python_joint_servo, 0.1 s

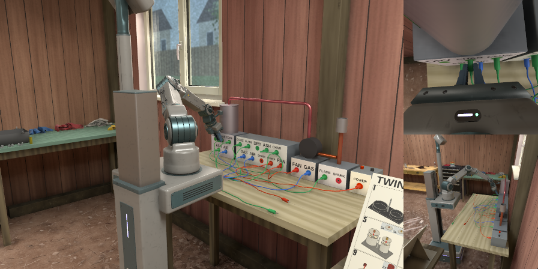R joints -61 63 -49 78 39 32 18, 686 328 113, 51 -6 -86, -11 -99 1, 12. Torso joints 569. Base. Camera -764 -892 522, 71 67 -19, 68 -73 -2
arm.servo_j([-1.061, 1.099, -0.856, 1.357, 0.683, 0.555, 0.312])
arm.gripper.move(0.012)
torso.move(0.569)
base.move(0.000, 0.000, 0.000)

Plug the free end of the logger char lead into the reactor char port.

arm.servo_j([-1.065, 1.096, -0.857, 1.366, 0.682, 0.553, 0.314])
arm.gripper.move(0.008)
